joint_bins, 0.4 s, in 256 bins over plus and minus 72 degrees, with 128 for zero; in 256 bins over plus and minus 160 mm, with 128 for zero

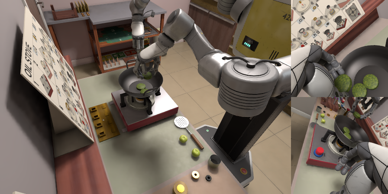R joints 66 110 -90 120 135 -39 -68, 421 -478 202, 0 0 -100, 44 90 -1, 46, tips 14 20 134, 26 82 135, 7 82 135, -11 44 71. L joints 85 14 -80 111 46 -96 105, 526 -180 261, 0 1 -100, -99 14 0, 37, tips 14 -25 134, 26 -77 135, 7 -77 135, -11 -45 65. Torso joints 793. Base. Camera 799 350 699, -32 -64 -69, -90 44 1

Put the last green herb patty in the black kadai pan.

128 128 128 128 128 128 129 113 128 128 128 128 128 128 128 128 128 128 128 128 133 105 125 97 130 130 134 54 128 127 127 128 128 128 128 128 128 128 128 128 127 128 128 128
